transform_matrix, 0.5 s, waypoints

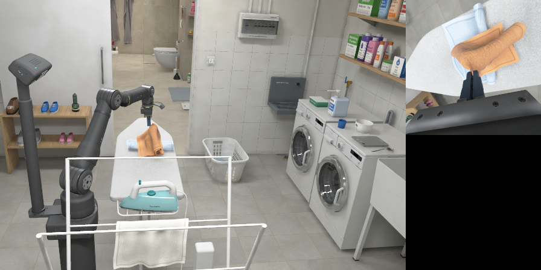R 371 623 1047, 7 14 -99, -8 -99 -14, 3. Camera 296 -1569 1928, 17 90 -39, 98 -16 7
matrix: 0.995 -0.078 0.066 0.371 -0.086 -0.987 0.135 0.623 0.054 -0.140 -0.989 1.047; gripper: 0.003

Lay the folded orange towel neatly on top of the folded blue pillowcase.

matrix: 0.989 -0.066 0.130 0.376 -0.099 -0.959 0.267 0.693 0.107 -0.276 -0.955 0.968; gripper: 0.000
